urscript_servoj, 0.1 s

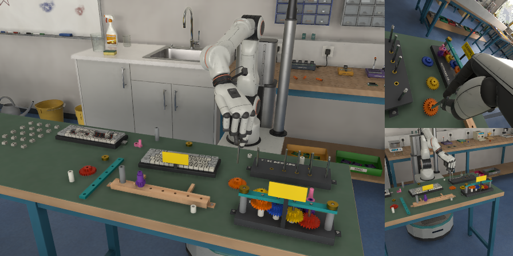R joints 7 -7 110 19 66 -85, 551 68 1003, 4 2 -100, 71 70 5, 0, tips 21 55 176, 23 78 178, 9 64 90, -15 61 79, -32 60 72. Torso joints 361. Base. Camera 1560 249 1513, -86 -30 -41, -32 95 0
servoj([0.1177, -0.1267, 1.9129, 0.3281, 1.1448, -1.4794])
rq_move(255)
set_thumb([0.021, 0.055, 0.176])
set_index([0.023, 0.078, 0.178])
set_middle([0.009, 0.064, 0.090])
set_ring([-0.015, 0.061, 0.079])
set_little([-0.032, 0.060, 0.072])
set_torso([0.361])
set_base([0.000, 0.000, 0.0000])

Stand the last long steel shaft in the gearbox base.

servoj([0.0220, -0.2053, 1.9844, 0.3258, 1.1164, -1.4170])
set_thumb([0.022, 0.069, 0.172])
set_index([0.025, 0.064, 0.173])
set_little([-0.031, 0.060, 0.073])
set_base([0.000, 0.000, 0.0002])
